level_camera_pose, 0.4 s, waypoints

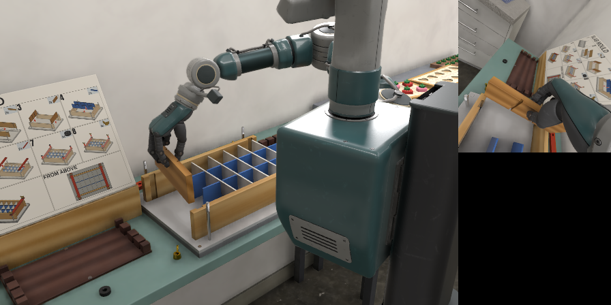R -156 498 1008, 0 100 0, -89 0 -46, 11, tips 15 34 125, 21 59 126, 4 60 126, -10 40 66, -22 39 60. Base. Camera 660, -1 43 90, 100 3 0
R461625502500600500411500454011t500500500i500500500m500500500r500500500l500500500 B500500500

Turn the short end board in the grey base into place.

R461627503500600500424500434000t502516495i499488496m500495498r500500501l500500501
